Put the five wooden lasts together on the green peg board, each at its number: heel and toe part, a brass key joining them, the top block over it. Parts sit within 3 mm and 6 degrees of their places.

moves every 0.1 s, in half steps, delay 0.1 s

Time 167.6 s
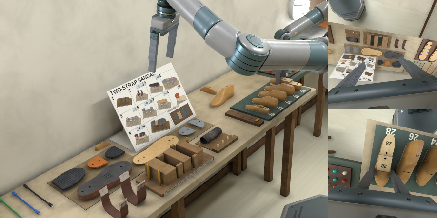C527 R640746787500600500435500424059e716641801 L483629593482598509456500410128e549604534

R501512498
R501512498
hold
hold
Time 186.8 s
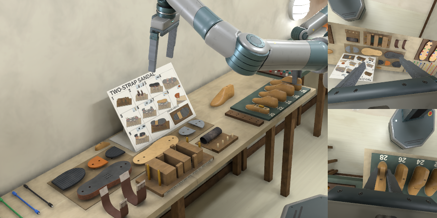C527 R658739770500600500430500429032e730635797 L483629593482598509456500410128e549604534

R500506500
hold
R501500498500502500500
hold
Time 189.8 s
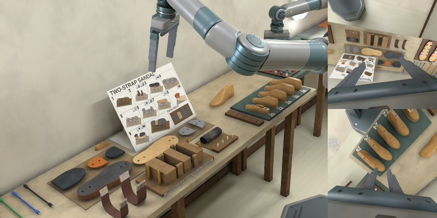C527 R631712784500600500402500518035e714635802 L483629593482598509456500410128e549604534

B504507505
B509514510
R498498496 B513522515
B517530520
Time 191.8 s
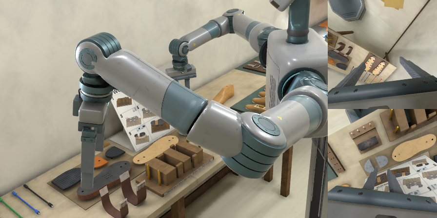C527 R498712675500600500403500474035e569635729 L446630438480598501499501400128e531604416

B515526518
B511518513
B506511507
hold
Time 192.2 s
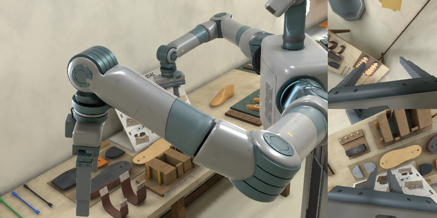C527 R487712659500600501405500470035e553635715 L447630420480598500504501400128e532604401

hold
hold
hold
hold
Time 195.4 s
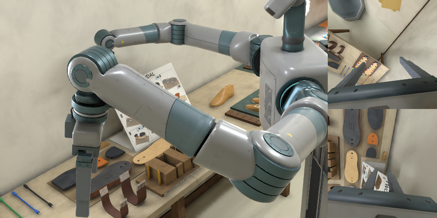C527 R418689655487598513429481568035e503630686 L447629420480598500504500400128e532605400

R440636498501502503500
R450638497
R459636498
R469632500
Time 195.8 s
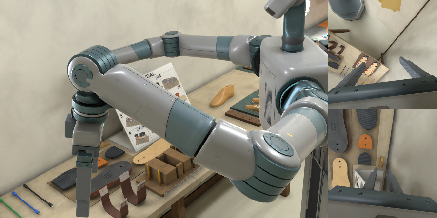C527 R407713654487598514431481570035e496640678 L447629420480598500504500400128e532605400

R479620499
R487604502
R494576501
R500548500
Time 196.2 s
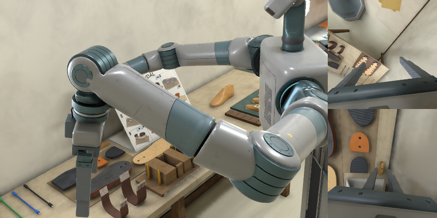C527 R403733654487598514431481570035e492650671 L447629420480598500504500400128e532605400

R502524501
hold
hold
hold
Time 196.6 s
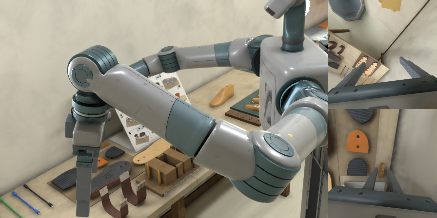C527 R402738654486598514431480569035e492654669 L447629420480598500504500400128e532605400

R500518504500498500500
R498540508
R494556510500498500500
R494556510
R496540507
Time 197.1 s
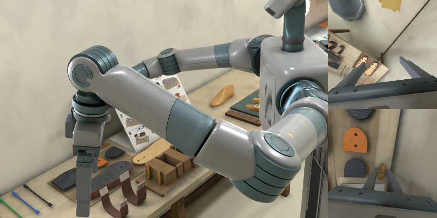C527 R402744655486598514430481569035e491657667 L447629420480598500504500400128e532605400

R500520504
R502506501
hold
hold
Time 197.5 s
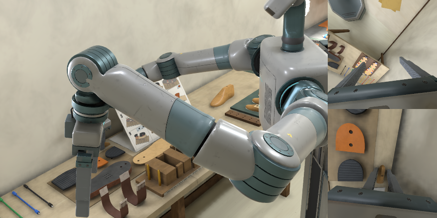C527 R401749656486598514430480569035e491660665 L447629420480598500504500400128e532605400

R502498501500500500497
hold
R502498501500500500497
hold
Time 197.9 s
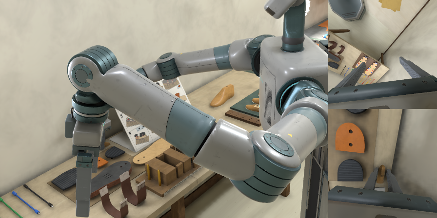C527 R401749656486598514430480569032e491660665 L447629420480598500504500400128e532605400

R502498501500500500497
hold
R503498499500500500497
hold
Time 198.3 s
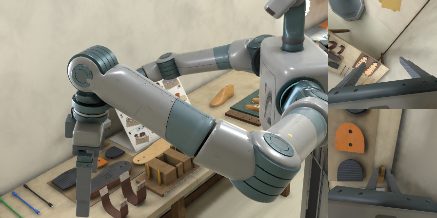C527 R401749656486598514430480569026e491660665 L447629420480598500504500400128e532605400

R504498500500500500497
R503498502
R503498502500500500497
hold
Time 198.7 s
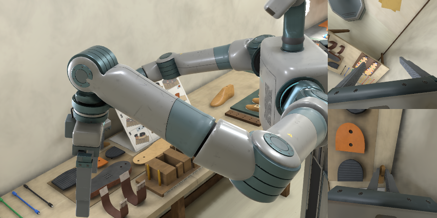C527 R401749656486598514430480569020e491660665 L447629420480598500504500400128e532605400

hold
hold
R503500499
R507500497
R512500491
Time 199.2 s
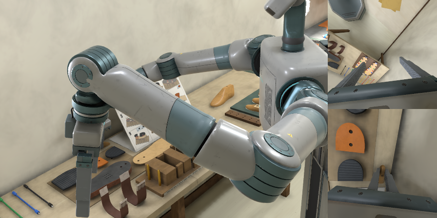C527 R401749656486598514430480569019e491660665 L447629420480598500504500400128e532605400

R517500487
R519500484
R517500487
R512500491
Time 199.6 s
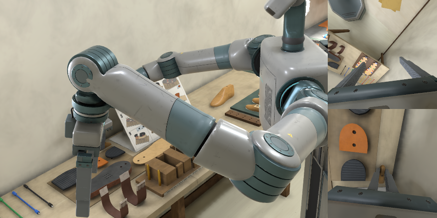C527 R403749654486598514430480568019e492659667 L447629420480598500504500400128e532605400

R508502495499500502497
R504502498499500502514
hold
hold
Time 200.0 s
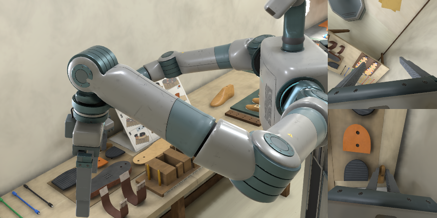C527 R404749653486598514430480568033e493659668 L447629420480598500504500400128e532605400

hold
R500498500496500495500
R502500501491500492500
R502502501487500487500
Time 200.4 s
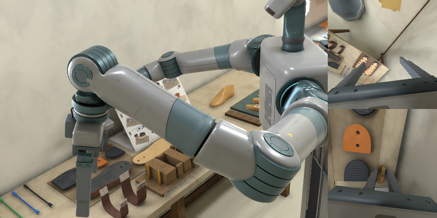C527 R404749653486598513430481569033e492660668 L447629420480598500504500400128e532605400

R503504502484500483500
R503502499485500486500
R503500499491500492500
hold
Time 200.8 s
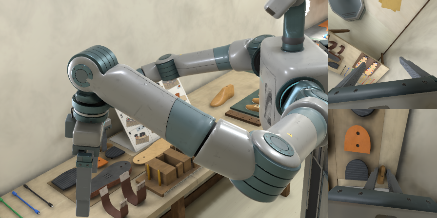C527 R404750653495600505429493570033e489660662 L447629420480598500504500400128e532605400

hold
hold
hold
hold
R502498501500500500496
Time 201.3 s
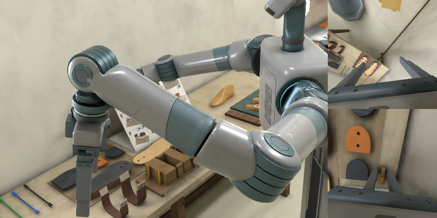C527 R404750653496600503429495570033e489661661 L447629420480598500504500400128e532605400

hold
R502498501500500500496
hold
R502498501500500500496
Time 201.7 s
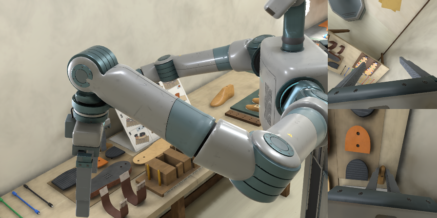C527 R404750653497600503429495570025e489661661 L447629420480598500504500400128e532605400

hold
R503498499500500500496
hold
R503488499500500500496
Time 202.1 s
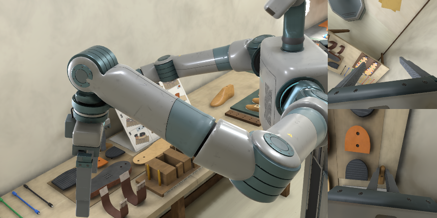C527 R404750653497600503429495570022e489661661 L447629420480598500504500400128e532605400

R504474500
R504446500
R507414500500498500500
R516386489500494500500
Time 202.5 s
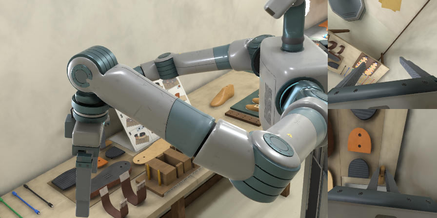C527 R404745653497600504429495570022e489659663 L447629420480598500504500400128e532605400

R531370477500486500500
R552374457498476499500
R577388437498464499500
R599418415499452497500
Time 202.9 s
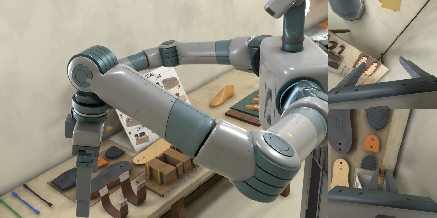C527 R410723648495600503422494562022e493648672 L447629420480598500504500400128e532605400

R618450399499440497500
R629478389499434497500
R632492389498434496500
R621500398498440496500
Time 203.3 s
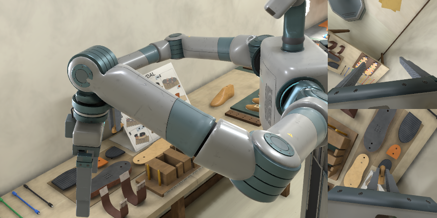C527 R430715630494600503405493531022e500644682 L447629420480598500504500400128e532605400

R603500413498450496500
R578502435499462497500
R553502455499474497500
R533502473498484499500
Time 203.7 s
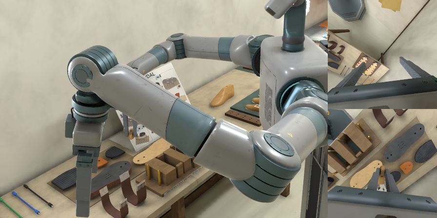C527 R446715616494600501400494503022e502645684 L447629420480598500504500400128e532605400

R517500487
Re498496499
hold
hold
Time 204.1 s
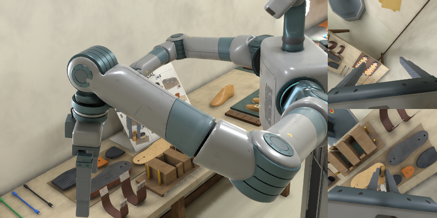C527 R449715614495600500400495498022e502645684 L447629420480598500504500400128e532605400

hold
B500500496
B500500485
B500500469
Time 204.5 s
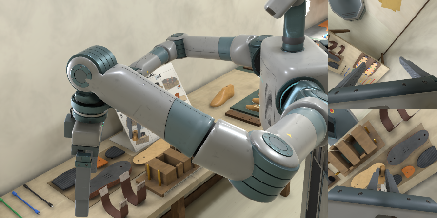C527 R450715615495600500400495499022e502645684 L446629421480598500503500400128e532605400

B500500453
B500500441
B500500434
B500500432
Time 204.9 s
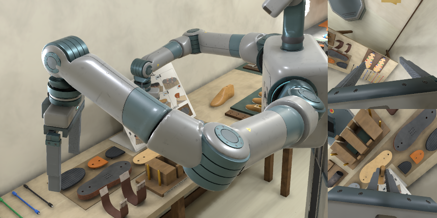C527 R461715636495600501401495514022e520645695 L428629445480598503488501401128e513605410

B500500433
B500500439
B500500449
B500500464
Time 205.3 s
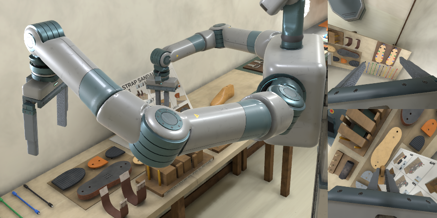C527 R480715661495600501406495532022e550645708 L411629479481598506469500405128e487605429

B500500480
hold
hold
hold
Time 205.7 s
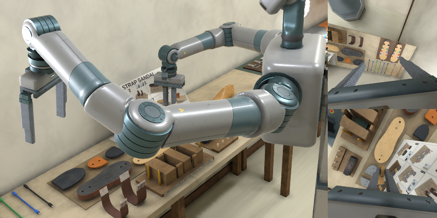C527 R486715667495600501407495537022e562645711 L408629489481598507465500406128e478605438

hold
hold
R505498503
R511498502500498500500
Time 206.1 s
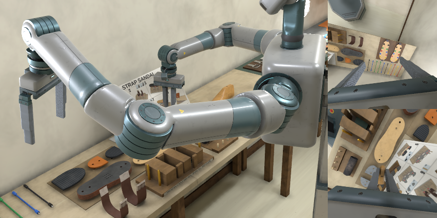C527 R485715667495600502407495537022e561645711 L408629489481598507465500406128e479605437

R528498508500494500500
R551498517500490500500
R583500530500482500500
R610500539500476500500
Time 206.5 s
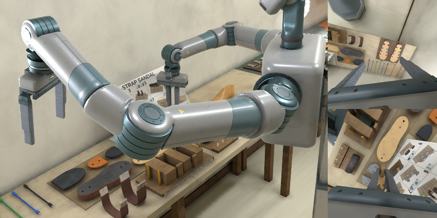C527 R491715669495600502406495533022e565644712 L408630489482598507465500406128e479605437

R638500550498470499500
R657498557498464499500
R669498562498456499500
R673498559501450498500
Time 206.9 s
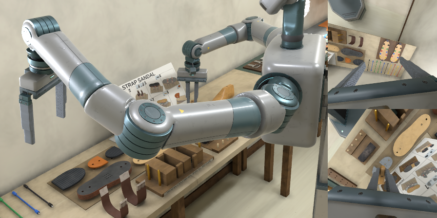C527 R515715678494600500401494515022e588642719 L408629489481598507465500406128e479605437

R674498560501442498500
R673498559501438498500
R674500560499436497500
R674500560499438497500
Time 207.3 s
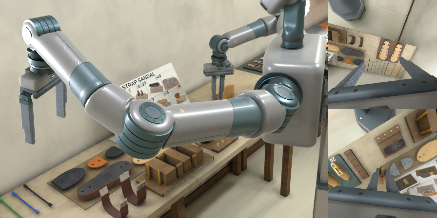C527 R545715689494600499402494479022e624636718 L408629489481598507465500406128e479605437

R674498560501442498500e683450425
R671498561500448500500
R666498558500454500500
R659502555501460498500
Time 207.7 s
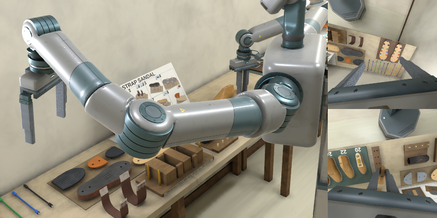C527 R575715700495600497415494448022e657627705 L408629489481598507465500406128e478605438

R636512546501468498500e593466421
R610528539501476498500e564480441
R578554527501482498500e529494471
R552576518501488498500e505504496
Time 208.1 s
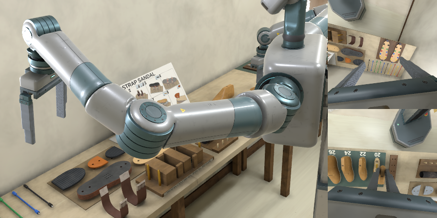C527 R598718708496600496426494433022e676620691 L408629489481598507465500406128e478605438

R527588510e485512517
R512586503e474518526
R504568500
R501546498502500501500
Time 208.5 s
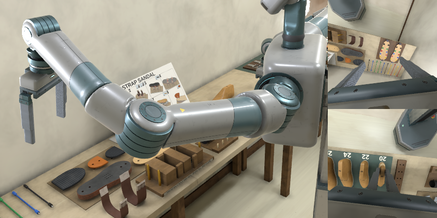C527 R603733710497600496429495430022e676622691 L408629489481598507465500406128e478605438

R501522498
hold
hold
hold
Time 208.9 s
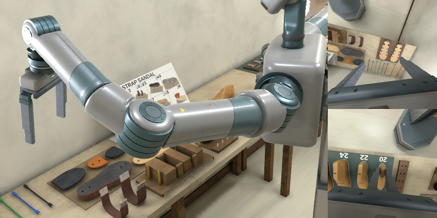C527 R603738710496600496429495430022e673623694 L408629489481598507465500406128e478605438

hold
R501502498
R499504497
hold
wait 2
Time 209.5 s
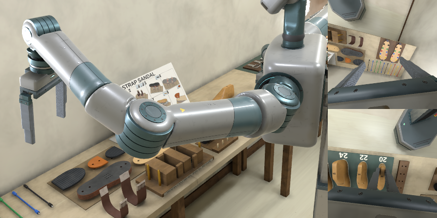C527 R603739710496600496429495430022e673623694 L408629489481598507465500406128e478605438

hold
R501502498
R502508497500498500500
R502514497
R503514499
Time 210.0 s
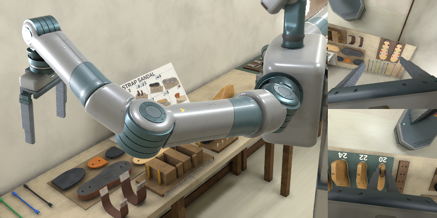C527 R603740709496600496429495430022e673623694 L408629489481598507465500406128e478605438

R503512499
hold
hold
hold
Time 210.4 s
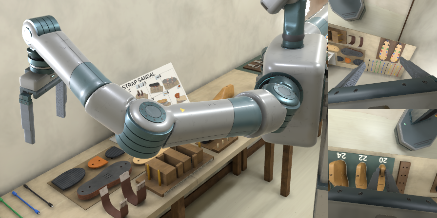C527 R603742709497600496429495430022e672623695 L408629489481598507465500406128e478605438

R500500500500500500512
hold
hold
R501498498
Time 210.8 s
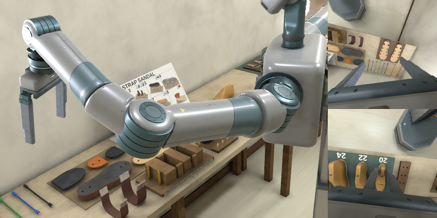C527 R603742710497600496429495430033e671624695 L408629489481598507465500406128e478605438

R501486498
R503468499
R503454502e524494480
R505450503e519494481
R505438515500500500516e523490479
